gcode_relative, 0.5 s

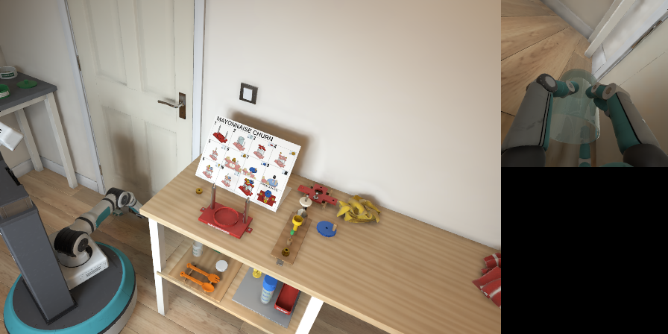R 511 511 110, -26 94 -21, 94 19 -30, 67, tips 0 -28 145, 15 -4 146, 18 12 143, -43 61 147, -71 -23 147. Base. Camera -184 -1180 1815, 63 49 -60, 68 -73 12

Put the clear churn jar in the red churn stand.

G91 G1 X-13.2 Y-4.1 Z16.7 A0.0 B0.0 C0.0 S51.6
M100 (middle) -0.8 1.4 0.3
